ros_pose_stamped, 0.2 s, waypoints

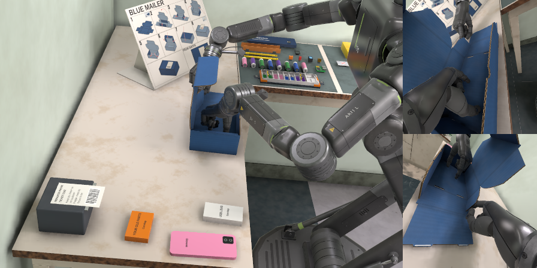R 516 -231 828, 6 19 -98, 38 91 20, 0, tips 33 78 94, 28 110 121, 5 40 64, -10 37 59, -22 38 54. L 453 23 837, 0 0 -100, -56 83 0, 43, tips 15 -8 125, 15 -89 126, 6 -44 73, -10 -40 65, -21 -40 58. Base. Camera 495 1343 1694, 0 -84 -55, -99 -6 9
right_pose: {position: {x: 0.5162, y: -0.2309, z: 0.8283}, orientation: {x: 0.193, y: 0.976, z: 0.098, w: 0.013}}
right_gripper: {position: 0.0000}
right_thumb: {thumb_x: 0.0331, thumb_y: 0.0781, thumb_z: 0.0944}
right_index: {index_x: 0.0282, index_y: 0.1100, index_z: 0.1210}
right_middle: {middle_x: 0.0054, middle_y: 0.0404, middle_z: 0.0642}
right_ring: {ring_x: -0.0101, ring_y: 0.0374, ring_z: 0.0592}
right_little: {little_x: -0.0221, little_y: 0.0379, little_z: 0.0543}
left_pose: {position: {x: 0.4529, y: 0.0231, z: 0.8373}, orientation: {x: 0.295, y: -0.955, z: 0.002, w: 0.001}}
left_gripper: {position: 0.0434}
left_thumb: {thumb_x: 0.0145, thumb_y: -0.0078, thumb_z: 0.1249}
left_index: {index_x: 0.0149, index_y: -0.0886, index_z: 0.1262}
left_middle: {middle_x: 0.0061, middle_y: -0.0438, middle_z: 0.0728}
left_ring: {ring_x: -0.0098, ring_y: -0.0405, ring_z: 0.0646}
left_little: {little_x: -0.0213, little_y: -0.0396, little_z: 0.0582}
base: {forward: 0.0000, left: 0.0000, turn_left: 0.000}

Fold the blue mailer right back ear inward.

right_pose: {position: {x: 0.4857, y: -0.2197, z: 0.8280}, orientation: {x: 0.226, y: 0.969, z: 0.097, w: 0.017}}
right_thumb: {thumb_x: 0.0330, thumb_y: 0.0781, thumb_z: 0.0946}
right_index: {index_x: 0.0286, index_y: 0.1103, index_z: 0.1211}
right_middle: {middle_x: 0.0054, middle_y: 0.0404, middle_z: 0.0641}
right_ring: {ring_x: -0.0101, ring_y: 0.0375, ring_z: 0.0590}
right_little: {little_x: -0.0217, little_y: 0.0377, little_z: 0.0550}
left_pose: {position: {x: 0.4487, y: 0.0283, z: 0.8180}, orientation: {x: 0.296, y: -0.955, z: -0.009, w: 0.004}}
left_gripper: {position: 0.0549}
left_thumb: {thumb_x: 0.0145, thumb_y: 0.0004, thumb_z: 0.1247}
left_index: {index_x: 0.0148, index_y: -0.0945, index_z: 0.1256}
left_middle: {middle_x: 0.0061, middle_y: -0.0439, middle_z: 0.0720}
left_ring: {ring_x: -0.0099, ring_y: -0.0404, ring_z: 0.0638}
left_little: {little_x: -0.0210, little_y: -0.0397, little_z: 0.0583}
base: {forward: 0.0000, left: 0.0001, turn_left: 0.000}
